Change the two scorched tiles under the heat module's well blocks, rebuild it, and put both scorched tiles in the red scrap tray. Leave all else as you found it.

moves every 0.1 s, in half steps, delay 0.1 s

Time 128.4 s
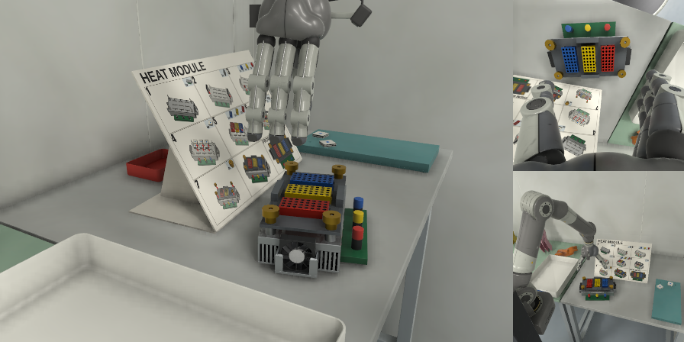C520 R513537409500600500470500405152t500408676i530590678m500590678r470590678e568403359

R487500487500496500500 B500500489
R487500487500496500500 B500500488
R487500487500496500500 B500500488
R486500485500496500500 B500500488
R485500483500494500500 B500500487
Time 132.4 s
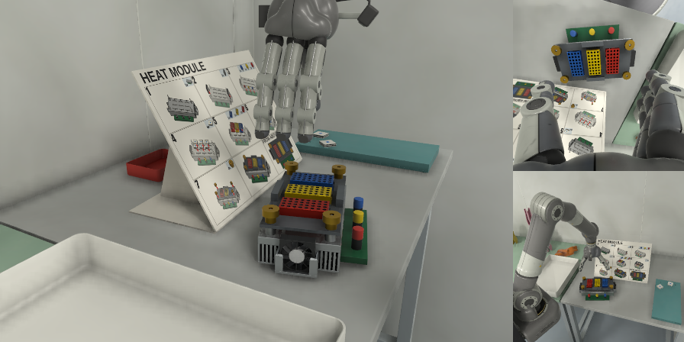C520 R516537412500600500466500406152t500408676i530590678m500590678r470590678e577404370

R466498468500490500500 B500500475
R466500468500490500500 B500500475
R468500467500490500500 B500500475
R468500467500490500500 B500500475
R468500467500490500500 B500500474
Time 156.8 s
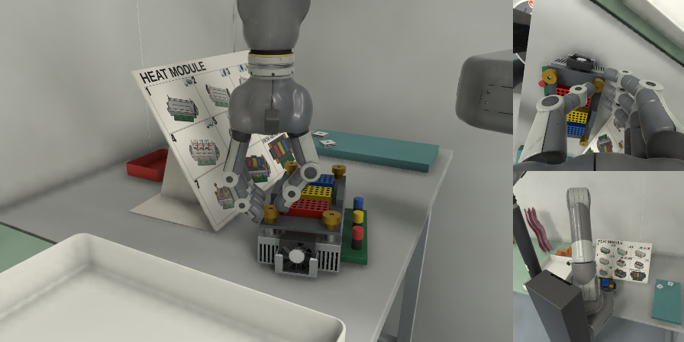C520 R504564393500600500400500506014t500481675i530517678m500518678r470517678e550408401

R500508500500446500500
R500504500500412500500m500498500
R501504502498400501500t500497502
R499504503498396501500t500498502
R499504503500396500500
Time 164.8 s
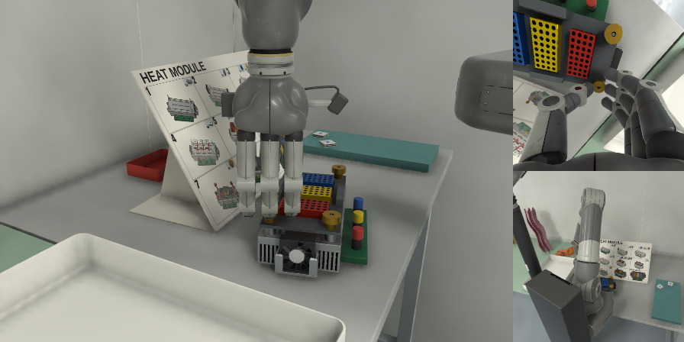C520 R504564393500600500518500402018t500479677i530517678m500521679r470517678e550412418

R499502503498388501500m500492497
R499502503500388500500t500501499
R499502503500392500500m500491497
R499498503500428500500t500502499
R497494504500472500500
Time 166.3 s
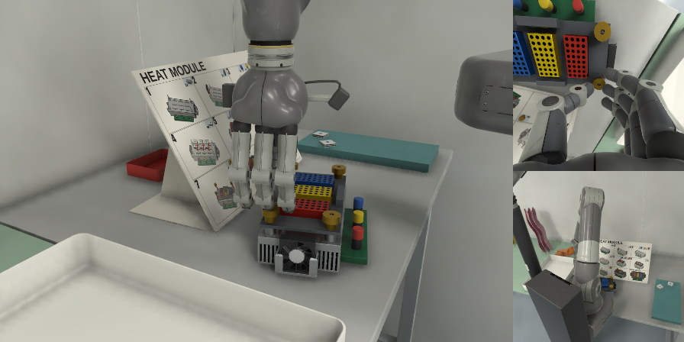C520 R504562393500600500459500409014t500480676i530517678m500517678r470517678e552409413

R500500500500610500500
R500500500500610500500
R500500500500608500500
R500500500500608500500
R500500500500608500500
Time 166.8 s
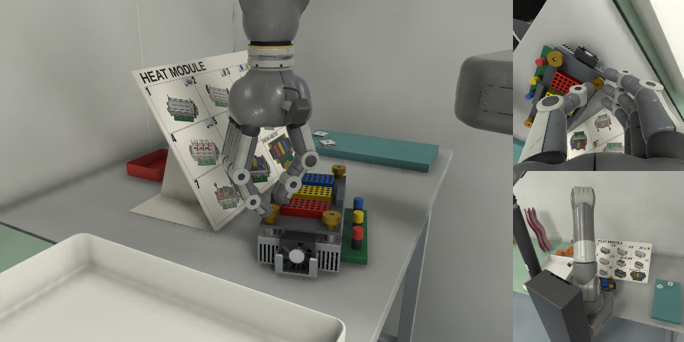C520 R504562393500600500400500491014t500480676i530517678m500517678r470517678e552407404

R500498500500608500500
R500498500500608500500
R500500500500610500500
R500502500502610499500
R500500500502608499500
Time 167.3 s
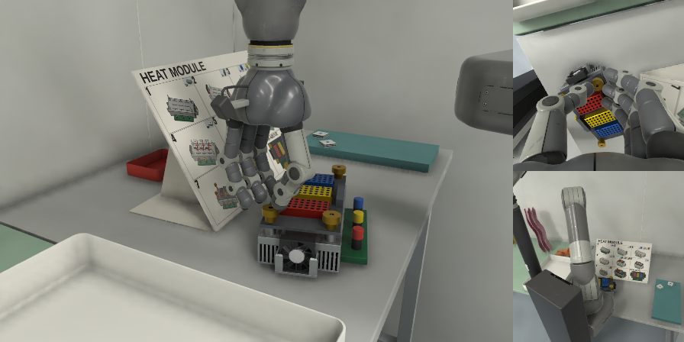C520 R504562393500600500443500582014t500480676i530517678m500517678r470517678e552407393

R502500499500608500500
R503500501501608502500
R501500502500608500500
R500500500500608500500
R500500500500610500500
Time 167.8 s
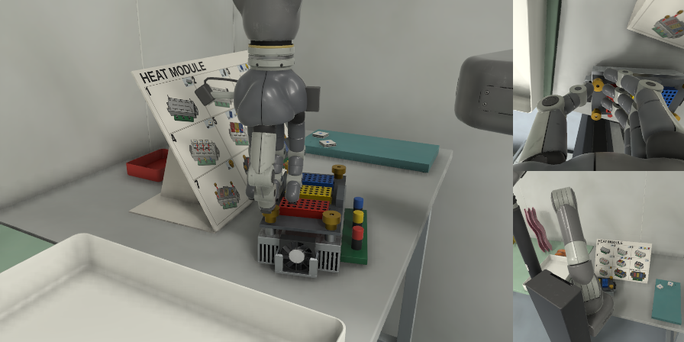C520 R504562393500600500542500591014t500480676i530517678m500517678r470517678e552407383

R502500499502610499500
R500500500502608499500
R499500498500608500500
R500500500500608500500
R501500502500608500500e502510459
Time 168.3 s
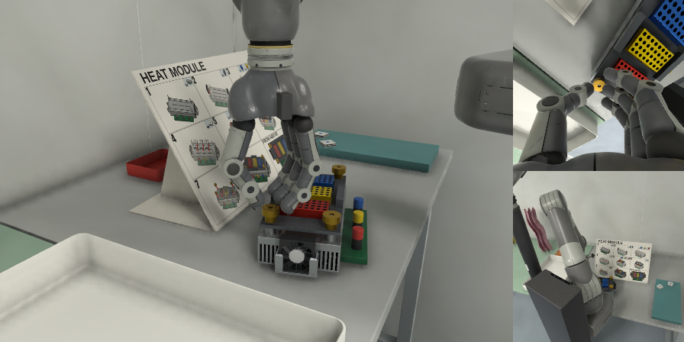C520 R504562393500600499600500508014t500480676i530517678m500517678r470517678e552409371

R500500500502608499500
R500502500502606499500
R499508498500572500500
R502518499
R502516504500504500500
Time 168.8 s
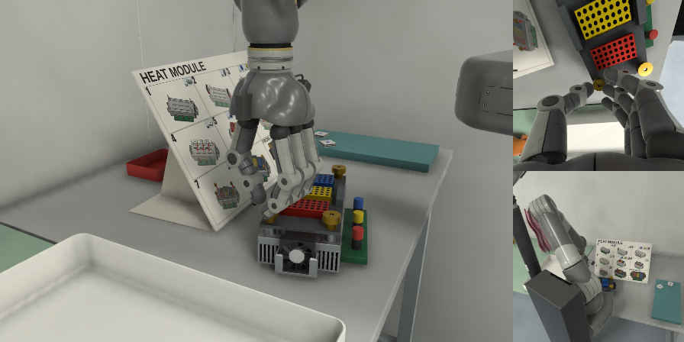C520 R504563392500600499579499439014t500480676i530517678m500517677r470517678e551413362

hold
Rm500501502
hold
R499508503503494501500m500502503
R499508503503458501500
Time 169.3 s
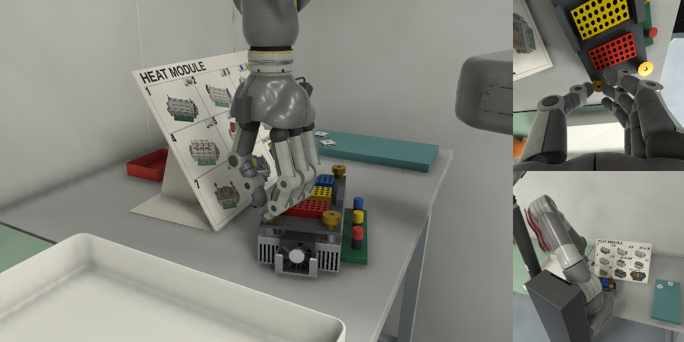C520 R504563392500600499579499439013t500480676i530517678m500516676r470517678e551414362

R500510504501414502500m500503503
R500510504501390502500m500503503
R498510505501384502500m500503504
R497510504501384502500m500504504
R497510504501384502500
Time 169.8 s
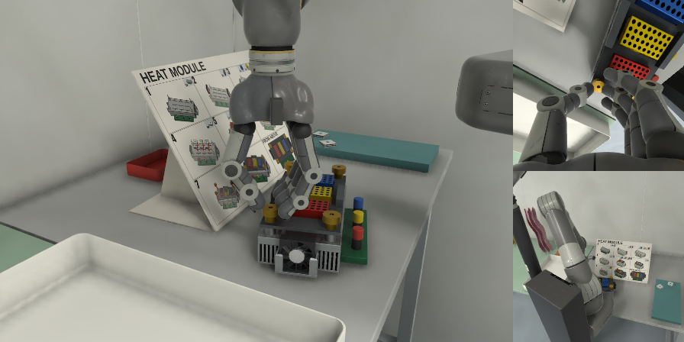C520 R504563392500600500596500529013t500480676i530517678m500516677r470517678e551410373

R497510504500382500500m500505504
R496510502500384500500
R496510500499384503500t500501500m500507504
R496510502499384503500
R498510501498384501500m500508504
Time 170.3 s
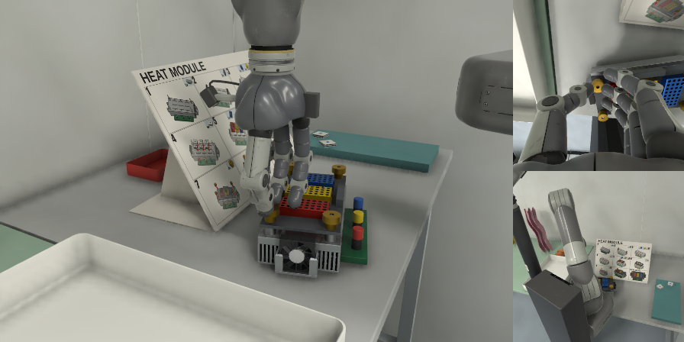C520 R504563393500600501519499598013t500480676i530517678m500516678r470517678e551408385

R497510499498382501500m500507503
R501504502500384500500m500502500
R504504503500384500500m500497497
R502506504500384500500m500495497
R500504504500384500500
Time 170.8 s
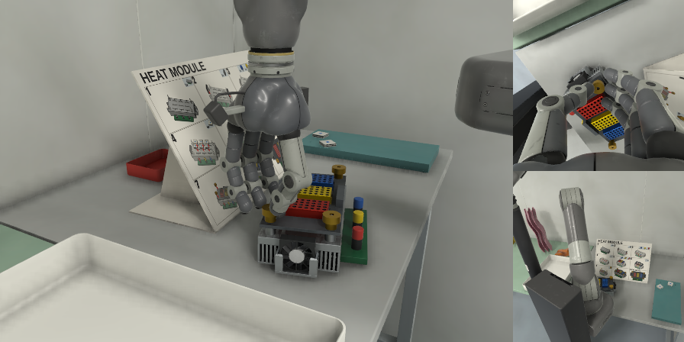C520 R504564392500600500422500563017t500480676i530517678m500520679r470517678e551408396

R500504504500384500500
R500506504500384500500m500497499
R500504504500384500500
R497504504500384500500m500497499
R497504504501384502500m500496499
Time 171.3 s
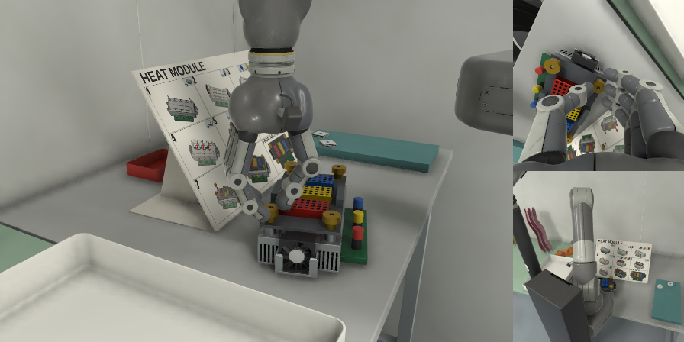C520 R504564392501600500408500461017t500480676i530517678m500520679r470517678e550409406

R497504504501384502500
R497504504500384500500m500495498
R497504504500384500500
R497504504500384500500t500502500m500494498
R498502501500384500500
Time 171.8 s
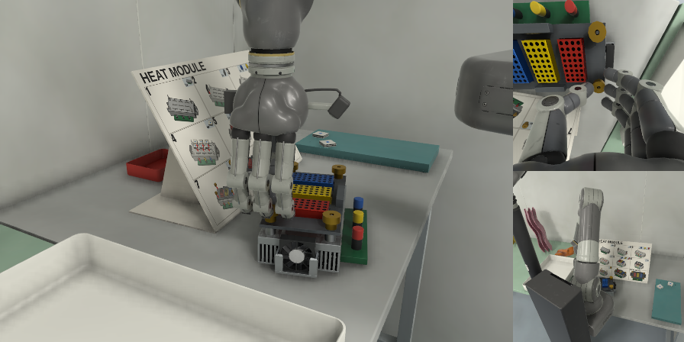C520 R504564393500600500492500400017t500480676i530517678m500520678r470517678e551411417

R498502501498386501500m500493498
R497504504498388501500
R499504503500388500500t500502500m500492498
R498502501501390502500
R498500501501418502500m500491498
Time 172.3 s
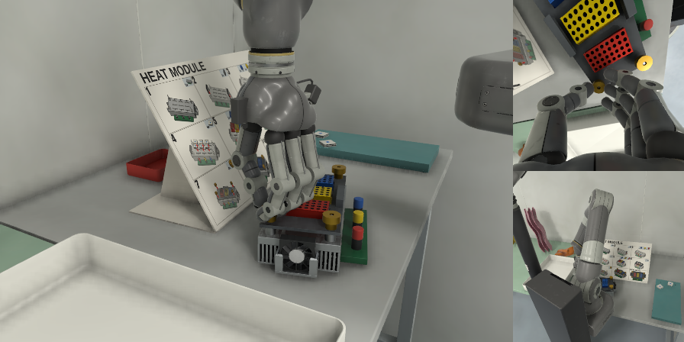C520 R504564393500600500582500443017t500480676i530517678m500520678r470517678e551415427

R499496503500462500500
R497492504500504500500m500490498
R496488502500534500500m500491497
R496488502501562502500
R496494502501590502500t500500499m500496498
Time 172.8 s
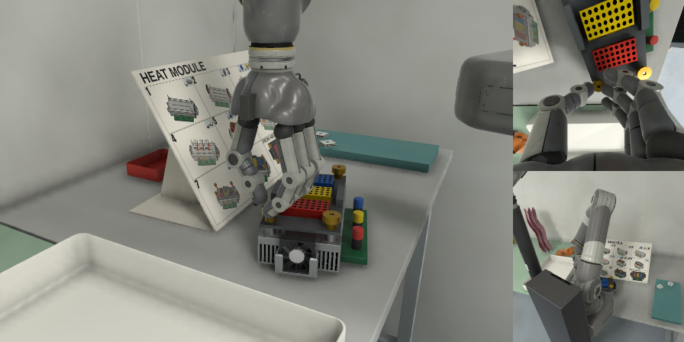C520 R504562393500600500576500435010t500481676i530517678m500514677r470517678e553414426

R496498500500604500500m500500499
R500500500500608500500t500499500m500505502
R500498500500610500500m500506502
R500498500500610500500
R500500500500610500500
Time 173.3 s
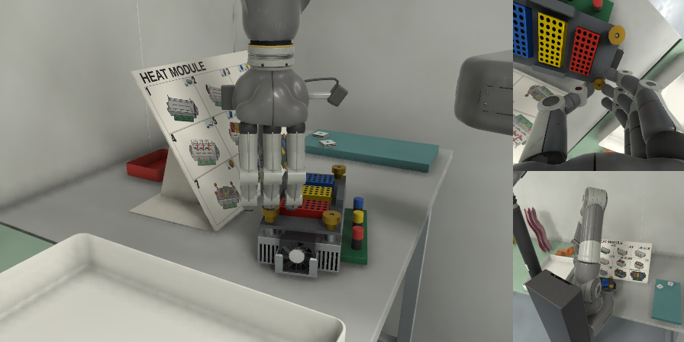C520 R504562393500600500483500402013t500480676i530517678m500516678r470517678e553410416

R500500500500608500500
R500500500500608500500
R500498500500610500500
R500500500500610500500
R501500502500608500500
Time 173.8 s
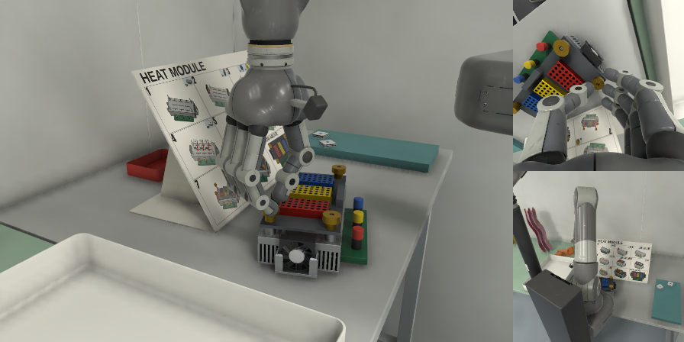C520 R504562393500600500406500466013t500480676i530517678m500517678r470517678e552408406

R500500500500608500500
R502500499500608500500
R502500499500608500500
R500500500500608500500
R500500500500608500500
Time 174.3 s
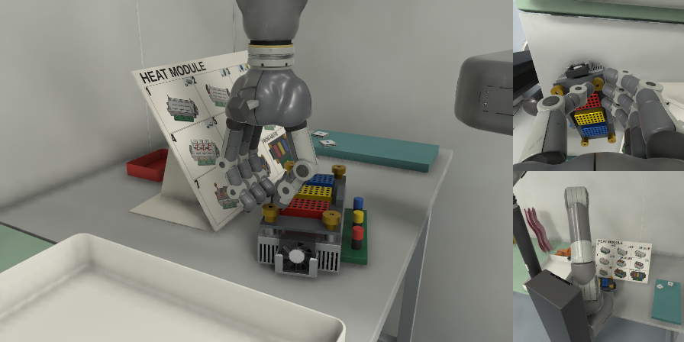C520 R504562393500600499424500564013t500480676i530517678m500517678r470517678e552407397

R500500500502610499500
R500500500502610499500
R500500500501608502500
R501500502501608502500
R501500502500608500500
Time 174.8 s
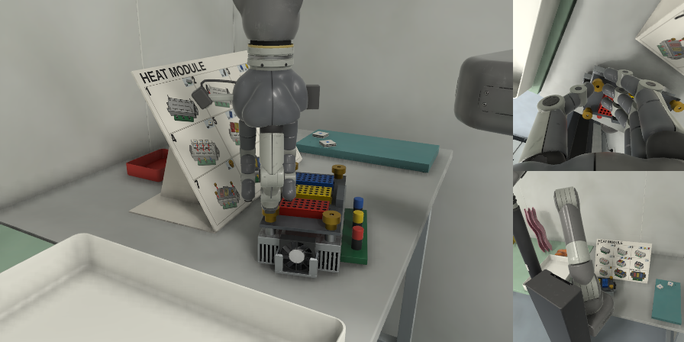C520 R504562393500600500518500598013t500480676i530517678m500517678r470517678e553407386

R500500500500608500500
R499500498500608500500
R502500499500610500500
R500500500500610500500
R500500500502608499500e500508460
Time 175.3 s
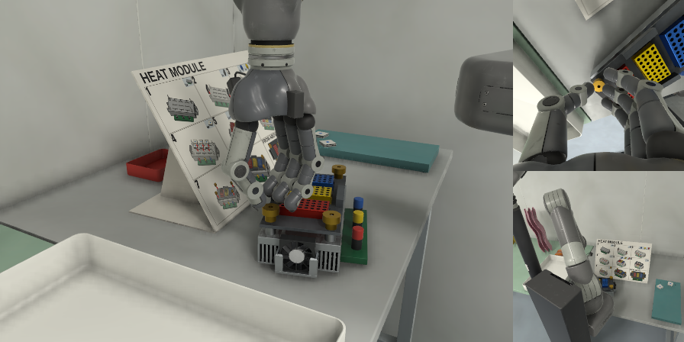C520 R504562393500600499594500533013t500480676i530517678m500517678r470517678e553408375

R500500500502608499500
R500500500500608500500
R502500499500608500500
R500506500500580500500
R500516500500534500500e487518475
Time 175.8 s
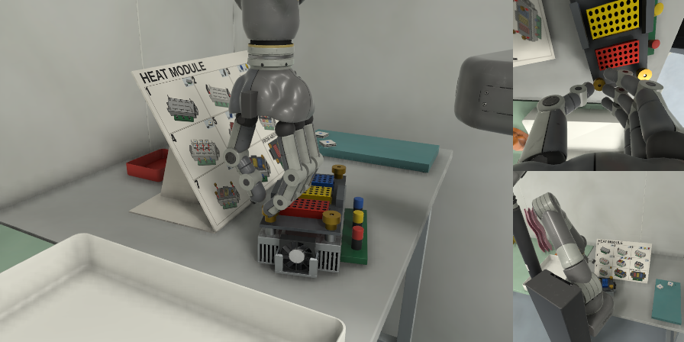C520 R504562393500600500581500441013t500480676i530517678m500517678r470517678e552412364

R501518502
Rm500501501
hold
Rm500502503
Rm500502503
R499510503503468501500
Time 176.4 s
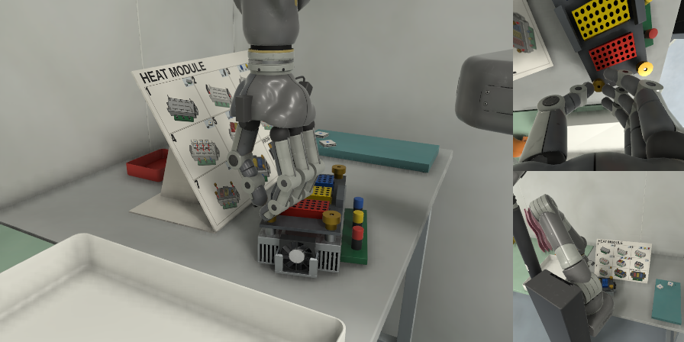C520 R504563392500600499579499439013t500480676i530517678m500516676r470517678e551413363

R499510503503422501500m500503503
R500510504501394502500m500503504
R498510505500386500500m500504504
R497510504500384500500
R496512502501382502500m500505504
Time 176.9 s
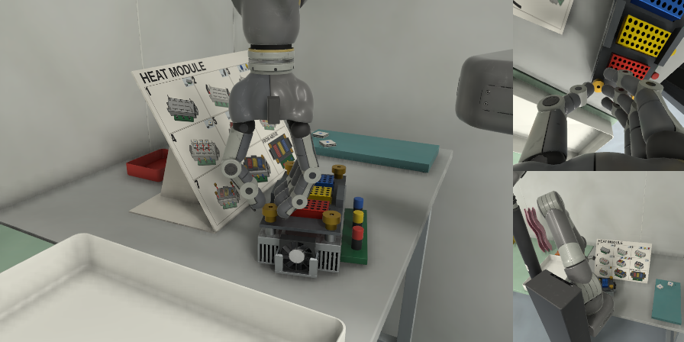C520 R504563393501600500597499525012t500480676i530517678m500516677r470517678e551410373

R497512504499382503500m500505504
R497512504499384503500m500506504
R496512502499384503500m500507504
R497510499500384500500m500508504
R497512499500382500500m500509505
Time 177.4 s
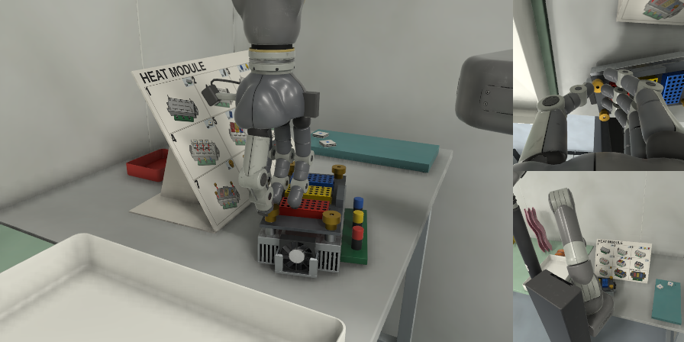C520 R504563393500600501524499597011t500480676i530517678m500514677r470517678e551408384

R498512501498382501500m500510505
R498510501498384501500
R498512501497384499500m500512505
R500512500497384499500
R499506503500384500500m500502500
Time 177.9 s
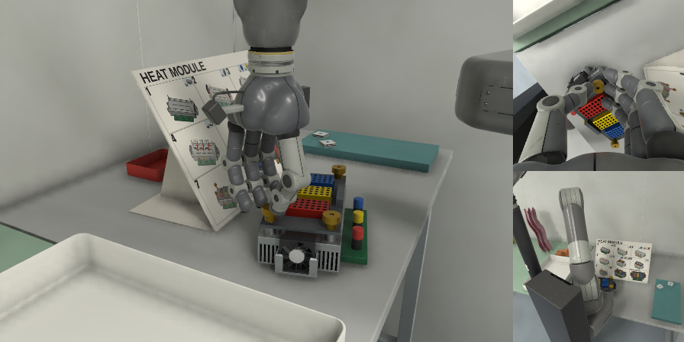C520 R504564392500600500425500566021t500480676i530517678m500524682r470517678e551408396

R500504504500384500500m500495497
R500504504500384500500m500493496
R497504504498384501500
R497504504498384501500
R497504504501384502500m500497499
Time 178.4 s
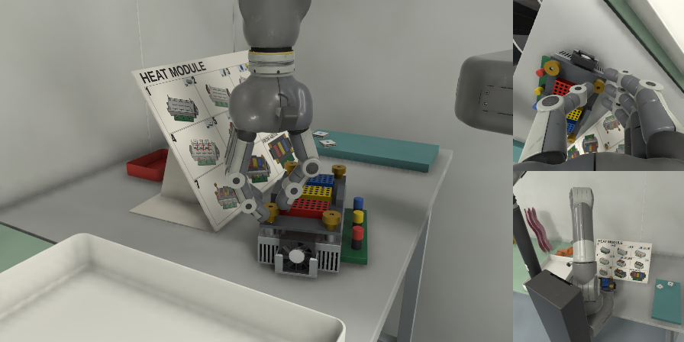C520 R504564393500600500406500465017t500480676i530517678m500520679r470517678e551409406

R496504502501384502500m500496499
R498504501500384500500t500501500m500495499
R496504502500382500500
R496502502498384501500m500494499
R498502501498384501500m500494498
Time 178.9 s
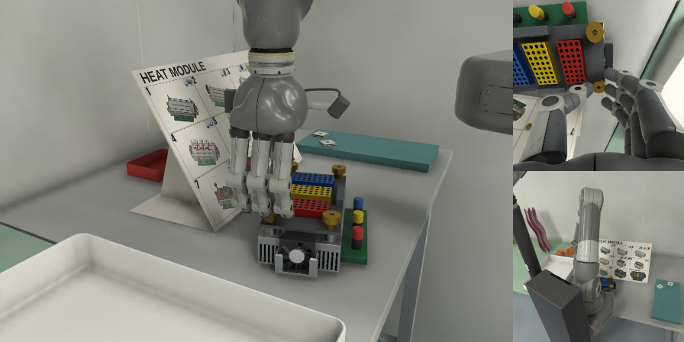C520 R504564393500600500487500401018t500480676i530517678m500520679r470517678e551411417

R499504503500384500500m500493498
R499504503500388500500
R498502501500390500500t500502500m500492498
R499502503501392502500
R497502504499410503500m500491497
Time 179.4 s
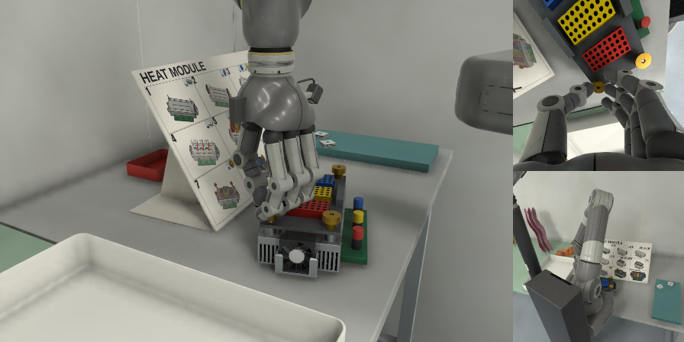C520 R504564393500600500579500439017t500480676i530517678m500520679r470517678e551415427

R499498503500452500500
R497494504500492500500t500502499m500490497
R496488502500524500500
R496486502501552502500t500503499m500491497
R496492502501580502500t500501500m500495498
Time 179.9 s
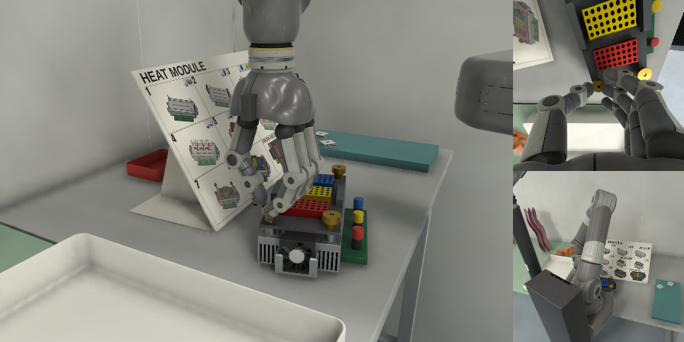C520 R504562393500600500579500439011t500481676i530517678m500515678r470517678e553414427

R496496500500598500500t500499500m500496498
R498498501500606500500m500504501
R500500500500608500500m500506502
R502500499500610500500
R500500500500610500500
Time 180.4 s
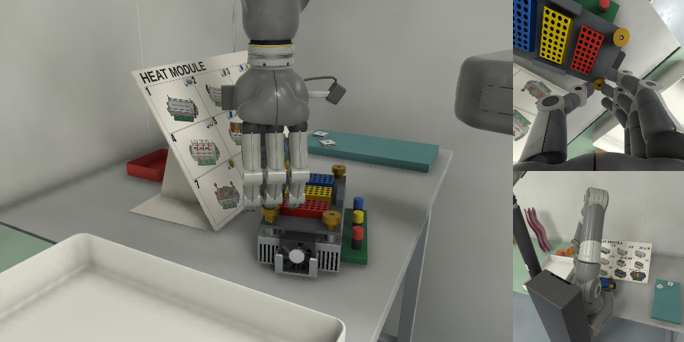C520 R504562393500600500491500400013t500480676i530517678m500516677r470517678e553410418

R500498500500608500500
R500498500500608500500
R501500502500608500500
R500500500500608500500
R500500500500610500500
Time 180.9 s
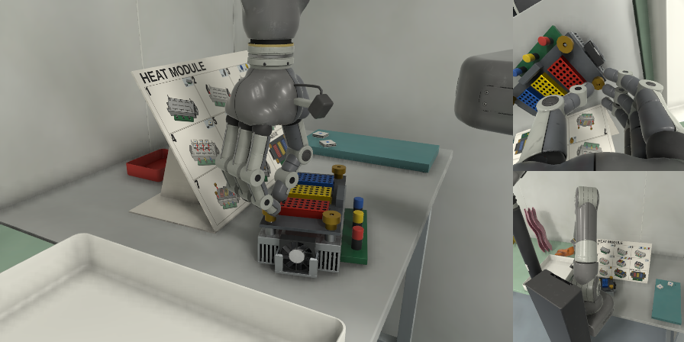C520 R504562393500600500409500458013t500480676i530517678m500517678r470517678e553408408

R500500500500610500500
R500500500500608500500
R500500500500608500500
R500500500500608500500
R500500500502608499500
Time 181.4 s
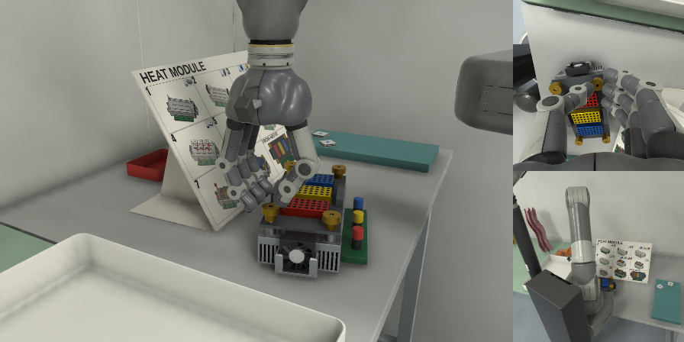C520 R504562393500600499418500558013t500480676i530517678m500517678r470517678e552406398

R500500500502608499500
R500500500500610500500
R503500501501610502500e502498472
R503500501501608502500
R500500500500608500500
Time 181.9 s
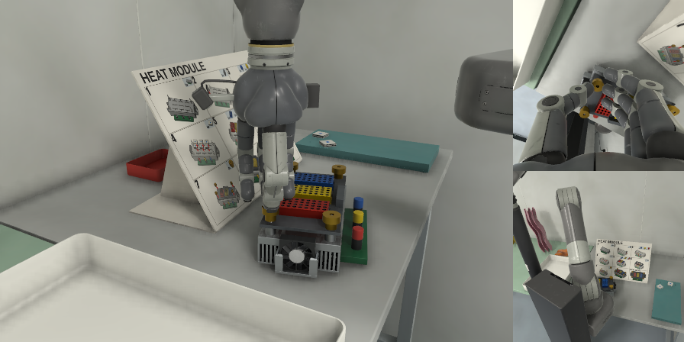C520 R504562393500600500510500600013t500480676i530517678m500517678r470517678e553406389

R499500498500608500500
R500500500500608500500
R501500502500610500500
R500500500500610500500
R499500498500608500500
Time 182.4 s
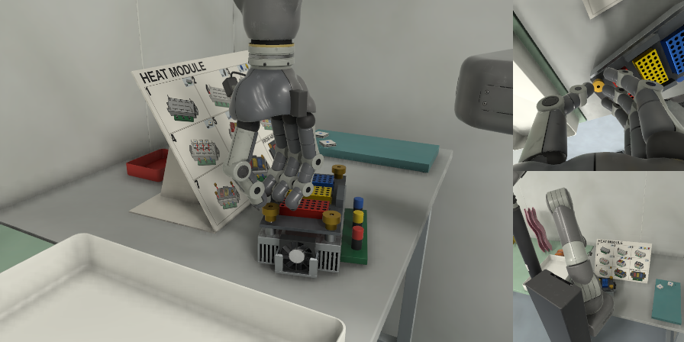C520 R504562393500600499591500541013t500480676i530517678m500517678r470517678e552408378

R500500500502608499500
R501500502502608499500
R500500500500608500500
R502504499500594500500
R500512500500554500500
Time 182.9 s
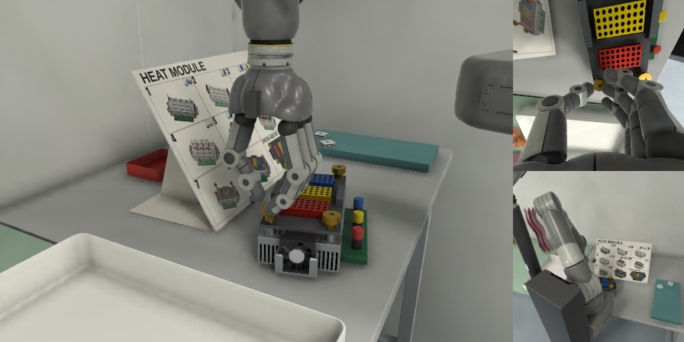C520 R504562393500600500584500445013t500480676i530517678m500517678r470517678e552411365

R500518500
R501512502m500501501
hold
Rm500502503
hold
R497510504503484501500m500503503
